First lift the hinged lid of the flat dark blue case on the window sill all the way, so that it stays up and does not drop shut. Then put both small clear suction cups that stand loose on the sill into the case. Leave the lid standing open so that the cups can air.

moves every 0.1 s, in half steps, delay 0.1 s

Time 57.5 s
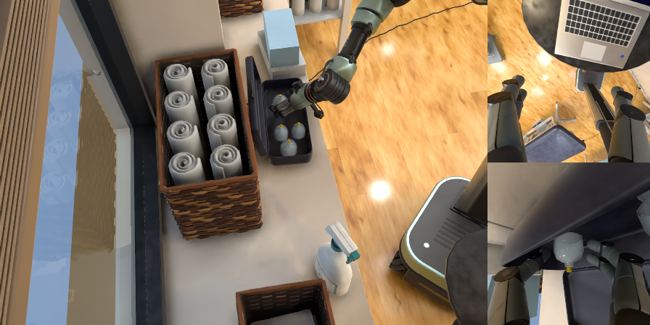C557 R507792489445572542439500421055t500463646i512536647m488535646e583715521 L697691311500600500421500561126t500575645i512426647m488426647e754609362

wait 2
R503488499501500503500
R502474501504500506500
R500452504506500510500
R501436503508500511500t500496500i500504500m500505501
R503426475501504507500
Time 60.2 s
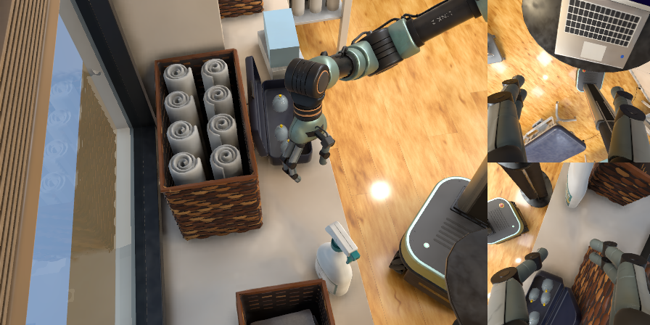C557 R519739394507594466415488449064t500459646i512540647m488540646e565722463 L697691311500600500421500561126t500575645i512426647m488426647e754610362

R518452407476502475500
R520450408476500475500
R521452410478500476500
R520452416479500479500
R517462433484502483500
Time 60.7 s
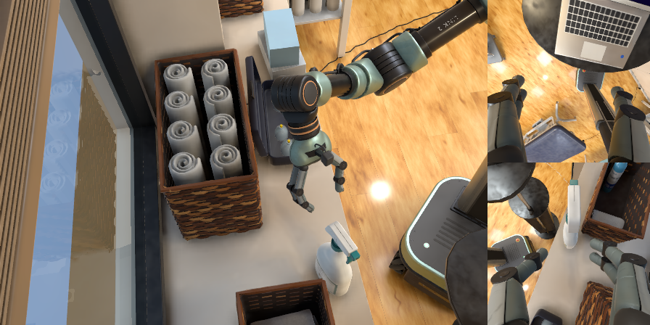C557 R524727369526582449413497451064t500459646i512540647m488540646e565714444 L697691311500600500421500561126t500575645i512426647m488426647e754610362

R513472455490502489500
R509482473493502492500
R505490489
hold
R501498503
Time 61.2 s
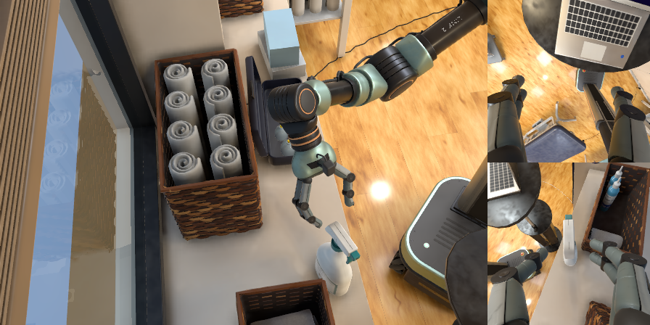C557 R526723362531577444412500452064t500459646i512540647m488540646e565711440 L697691311500600500421500561126t500575645i512426647m488426647e754610362

hold
R501500503
R503506499
R505516494
R510530483
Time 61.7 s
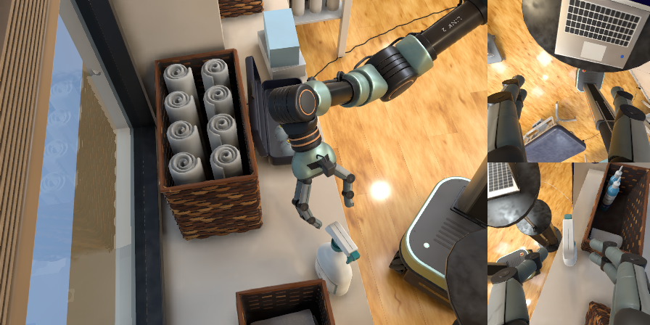C557 R526725361531577444412500452064t500459646i512540647m488540646e566712439 L697691311500600500421500561126t500575645i512426647m488426647e754610362

R514542476t500504500i500496500m500496500
R517544470i500497500m500497500
R518542471t500513498i500490499m500490499
R515528478t500503500i500497500m500498500
R511518487t500512498i500490499m500490499
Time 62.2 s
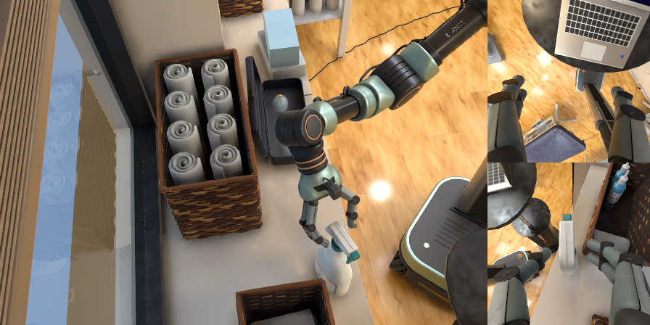C557 R530735354531577444412500452048t500468645i512533646m488533646e570716436 L697691310500600500421500561126t500575645i512426647m488426647e754610362

R506508496t500496501i500502501m500502501
R504502502i500503500
hold
Rt500505500i500495500m500495500
Rt500512500i500488500m500488500
